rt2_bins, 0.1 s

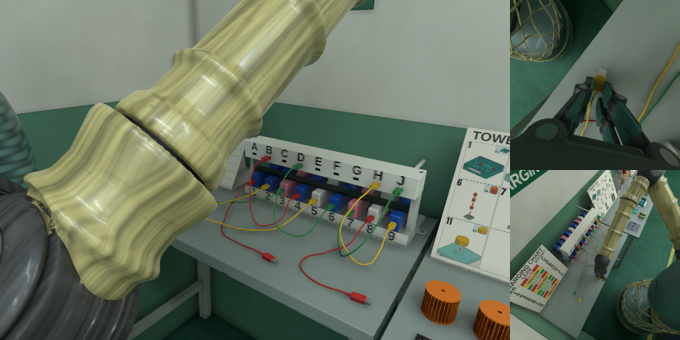R 564 20 45, 0 0 -100, 97 25 0, 16. Base. Camera -48 -472 435, 84 42 -34, 46 -89 2

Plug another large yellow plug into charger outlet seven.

0 132 115 140 127 128 106 235 128 128 128
